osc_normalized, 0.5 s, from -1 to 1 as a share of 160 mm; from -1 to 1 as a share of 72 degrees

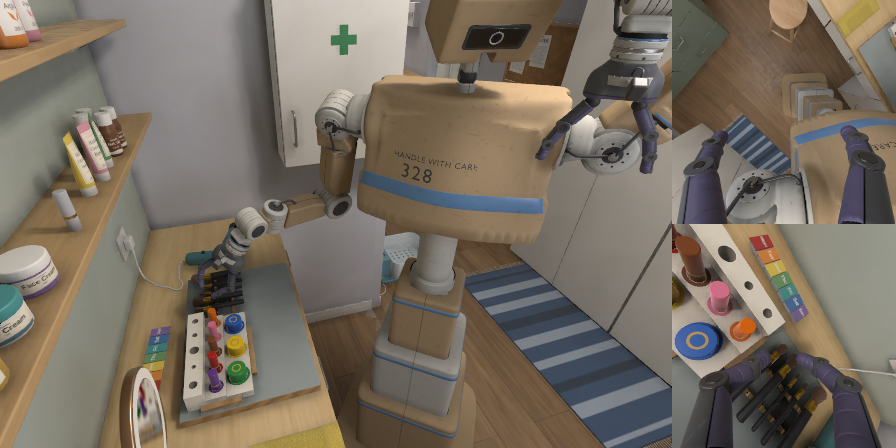R 276 -570 917, 40 -46 -80, -4 -87 48, 29, tips 0 -23 146, 0 22 147. L 169 227 1387, 0 0 -100, 0 -100 0, 126, tips 0 75 146, 0 -74 147. Base. Camera 844 52 1620, -78 -32 -54, -38 93 -1

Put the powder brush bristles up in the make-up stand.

[-0.436, -0.444, -0.155, 0.271, 0.091, -0.393, 0.54, 0.000, 0.000, 0.000, 0.000, 0.000, 0.000, 0.004, 0.000, -0.001, 0.000, 0.000, 0.000, -1.00, 0.000, 0.000, 0.000, 0.000, 0.000, 0.000, 0.000, 0.000, 0.000]
